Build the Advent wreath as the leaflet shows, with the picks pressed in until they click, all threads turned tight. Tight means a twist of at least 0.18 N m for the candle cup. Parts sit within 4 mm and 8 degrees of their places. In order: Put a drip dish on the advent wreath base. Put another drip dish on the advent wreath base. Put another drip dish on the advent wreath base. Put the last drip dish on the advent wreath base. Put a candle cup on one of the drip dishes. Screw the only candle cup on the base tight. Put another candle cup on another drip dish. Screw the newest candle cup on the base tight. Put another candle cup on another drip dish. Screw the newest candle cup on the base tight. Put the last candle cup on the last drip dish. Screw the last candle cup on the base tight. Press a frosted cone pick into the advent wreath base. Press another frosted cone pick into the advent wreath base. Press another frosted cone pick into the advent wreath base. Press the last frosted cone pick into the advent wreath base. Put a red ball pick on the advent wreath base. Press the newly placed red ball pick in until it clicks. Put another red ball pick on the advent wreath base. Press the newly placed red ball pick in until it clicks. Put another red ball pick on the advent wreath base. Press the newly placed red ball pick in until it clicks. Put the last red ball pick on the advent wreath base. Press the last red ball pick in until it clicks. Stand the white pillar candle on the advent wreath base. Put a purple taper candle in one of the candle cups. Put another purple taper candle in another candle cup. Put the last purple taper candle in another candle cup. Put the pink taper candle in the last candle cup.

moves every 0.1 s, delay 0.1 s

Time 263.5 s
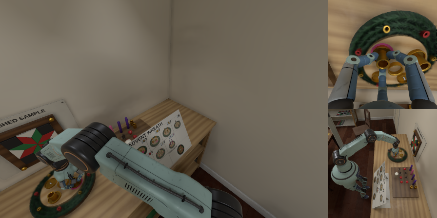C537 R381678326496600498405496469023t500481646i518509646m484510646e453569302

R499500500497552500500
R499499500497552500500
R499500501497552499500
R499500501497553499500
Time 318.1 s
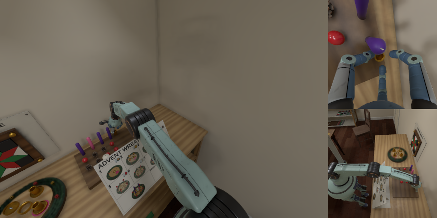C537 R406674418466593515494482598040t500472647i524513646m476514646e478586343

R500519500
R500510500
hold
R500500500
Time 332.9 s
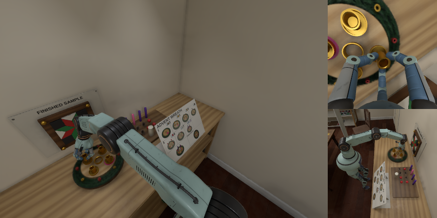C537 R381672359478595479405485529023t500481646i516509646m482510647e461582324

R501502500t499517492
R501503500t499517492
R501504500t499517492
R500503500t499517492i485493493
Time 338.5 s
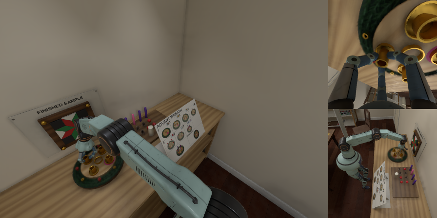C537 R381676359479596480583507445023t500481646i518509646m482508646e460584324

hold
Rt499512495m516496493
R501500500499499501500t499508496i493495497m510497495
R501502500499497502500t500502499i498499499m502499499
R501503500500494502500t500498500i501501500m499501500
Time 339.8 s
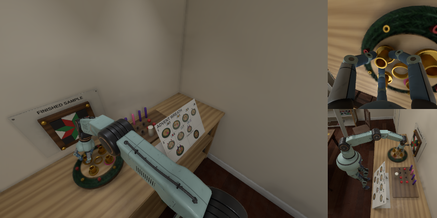C537 R381677359478595479586529543034t500476647i522512646m477511647e460585325

R500500500513448511500t500499500i500500501
R500500500513447511500m500501500
R500500500512448512500
R500500500512449511500
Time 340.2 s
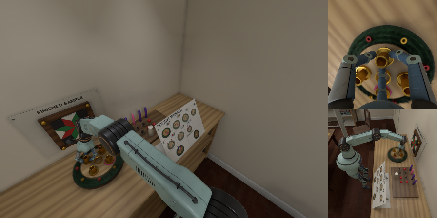C537 R381677359478595479524526593035t500475647i523513647m478512647e460585325

R500500500512447511500
R500500500512448511500
R500500500512449512500
R500500500512448512500
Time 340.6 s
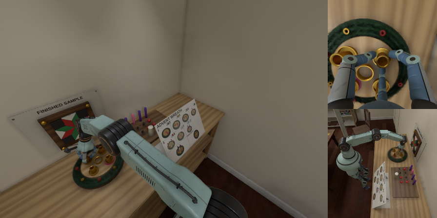C537 R381677359478595479456510589035t500475647i522512647m478512647e460585325

R500500500512448511500
R500500500512448511500
R500500500512449511500
R500500500513448511500
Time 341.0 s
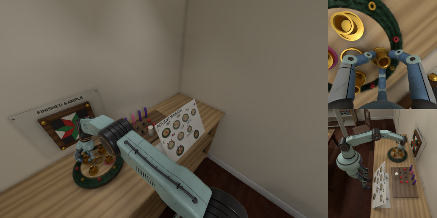C537 R381677359478595478404483523035t500475647i522512647m478512647e460585325

R500500500513447512500
R500500500512448512500
R500500500512448511500
R500500500513447511500
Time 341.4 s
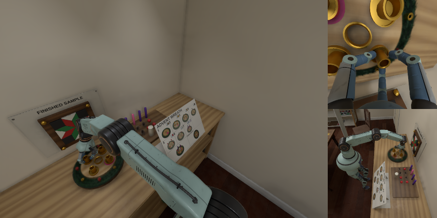C537 R381677359478595479416470455035t500475647i522512647m478512647e460585325

R500500500512449511500
R500500500512449511500
R500500500512448512500
R500500500513447512500
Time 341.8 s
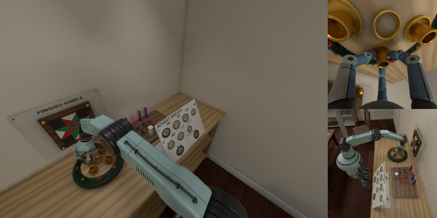C537 R381677359478595479489476404035t500475647i522512647m478512647e460585325

R500500500513448511500
R500500500511455510500
R500500500506474506500
R500500500502491502500
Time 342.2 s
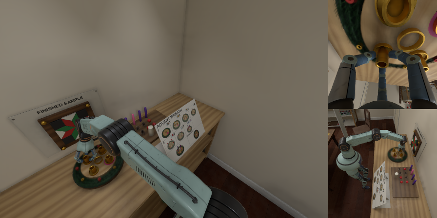C537 R381677359478595479552493415035t500475647i522512647m478512647e460585325

hold
hold
R500500500499503499500t500505500i495497500m505498500
R500500500499505499500
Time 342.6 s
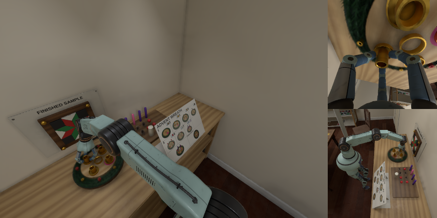C537 R381677359478595479559496420035t500475647i522512647m478512647e460585325

R500500500498508498500t500505500i495497500m505498500
R500499500497513497500t500505500i499500499m505497500
R500500500495521495500t500501500i497499499m501499500
R500500500493530494500t500504498i492496497m506496497
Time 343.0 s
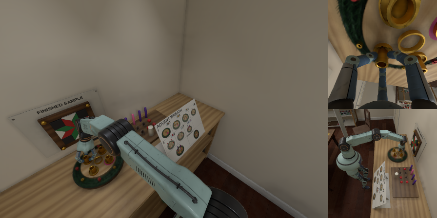C537 R381677359478595479548491413027t500479647i520510648m482511647e460585325

R500501500491540492500t500508496i488493495m509493494
R500500500489547490500i489494495
R500500500488549489500m508492495
R501500499488549489500
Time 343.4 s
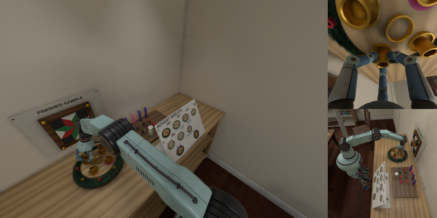C537 R381677359478595479492477403024t500480646i518510647m484511646e460584325

R501500499488550489500
R500500499488550489500
R500501499487551489500t500509496i489492494m510491494
R500501499487550490500t500510496i487491493m511490494
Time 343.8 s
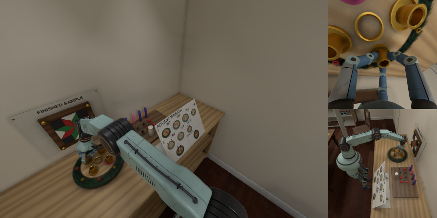C537 R381676359478595480426470440024t500480646i517511647m484511646e460584324

R500501499487549489500t500511496i487490493
R500501499488549489500
R500500499488550489500
R500500498487550490500t500511495i486491492m509490495
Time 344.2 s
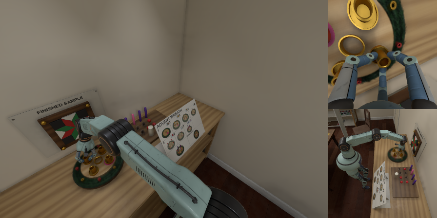C537 R381677359479596480403481512023t500480646i518510647m485510645e460585324

R500500498487550490500
R500500498488549489500
R500501498488549489500t500512494m507490496
R499501498487550490500
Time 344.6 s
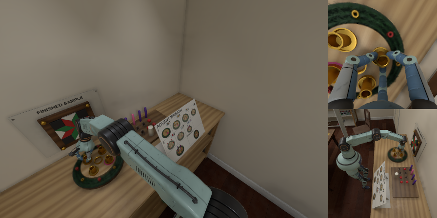C537 R381677359479596480444505583023t500479647i518509647m486510644e460585324

R499501498487550490500
R499501498487550489500
R499501498487551489500i488492494m506489497
R499501498487551490500
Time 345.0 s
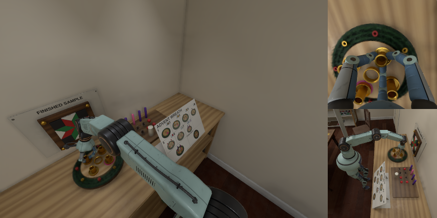C537 R381677359479596480507522597023t500479647i516508646m485511644e460585324

R499501498487550490500i490493495m506488496
R499502498488549490500
R499502498487550489500
R499501498487549490500i493494497m508488495
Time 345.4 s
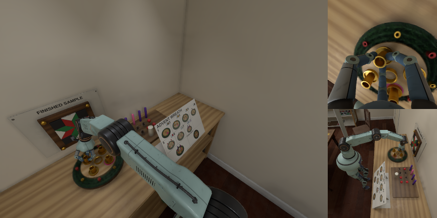C537 R381677359478596480575530559023t500478647i515508644m483510646e460585324

R499502498487550490500
R498502498488550489500
R498502498488550489500
R498502498488547490500t500513494i494493498m510488493
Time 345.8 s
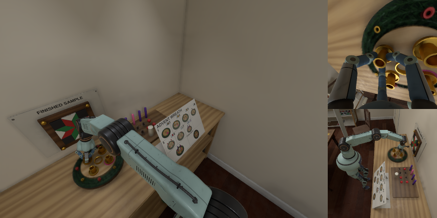C537 R381677359478595479597519488023t500479646i515509644m482509647e460585325

R498502499492530494500
hold
hold
hold
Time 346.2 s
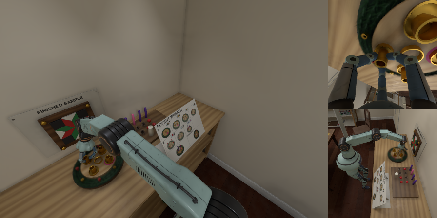C537 R381676359478595479583507445023t500480646i516510645m482510647e460584325

R499501500500500500500
hold
R499501500
hold
R500500500500500500500i494491498m511488493
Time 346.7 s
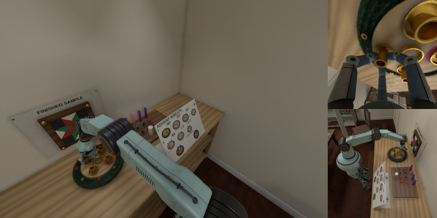C537 R381676359479596480583507444023t500480646i516510645m482510647e460584324

hold
hold
hold
R499502500499497501500t500509497i496494498m508492495
R498503500500494502500t500503499i499498500m503498499
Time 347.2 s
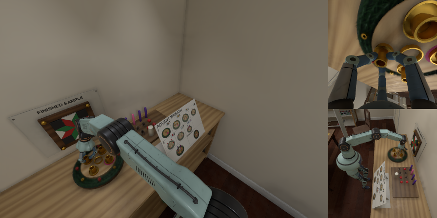C537 R381676359479596480583507445023t500480646i516509646m482509647e460584325

R498503499501491503500t500499500i501500500m499501500
R499503499503484504500t500496500i503501500m497502500
R499503500507469507500i503501500
R499501500510456510500m497501500
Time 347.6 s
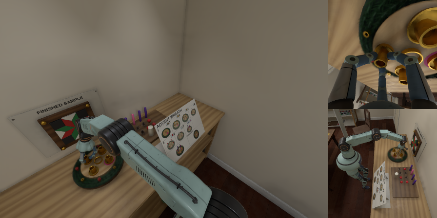C537 R381677359478595479590511458027t500478646i518511646m481510647e460585325

R499500500511450511500t500500499
R500499500512448511500t500501500
R500500500512448512500
R500500500512448512500
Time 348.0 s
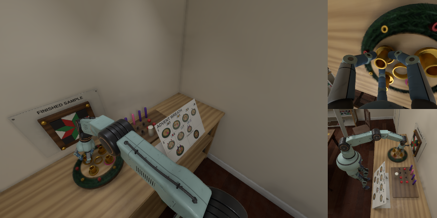C537 R381677359478595479592527529032t500476646i520512646m478511647e460585325

R500500500512448511500t500499500i501500500m499501500
R500500500512449511500
R500500500512449511500t500498500i502501500
R500500500513448512500m500501499
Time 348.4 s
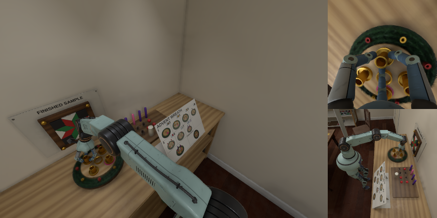C537 R381677359478595479529527592033t500476646i521512646m477512647e460585325

R500500500512448512500
R500500500512448511500
R500500500512448511500
R500500500512448511500
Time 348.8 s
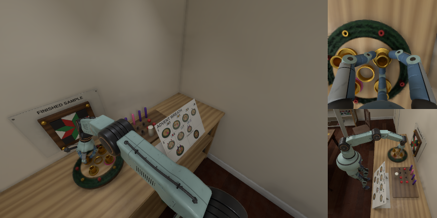C537 R381677359478595479452508587035t500475646i522513646m478513646e460585325

R500500500513447512500
R500500500513448512500
R500500500512448511500
R500500500512448511500
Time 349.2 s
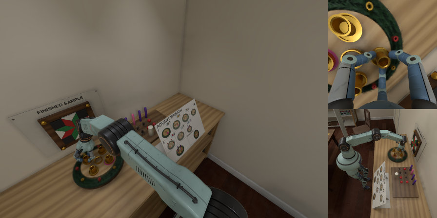C537 R381677359478595479408486537035t500475646i522513646m478513646e460585325

R500500500513447511500
R501500500513448511500
R500500500512448511500
R500500500512448511500
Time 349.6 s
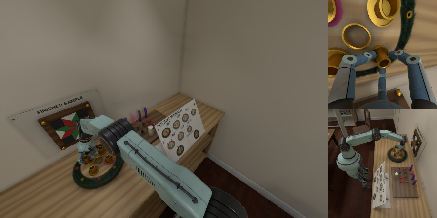C537 R381677359478595479414471459035t500475646i522513646m478513646e460585325

R500500500512448511500
R500500500512448511500
R500500500512449512500
R500500500512449512500
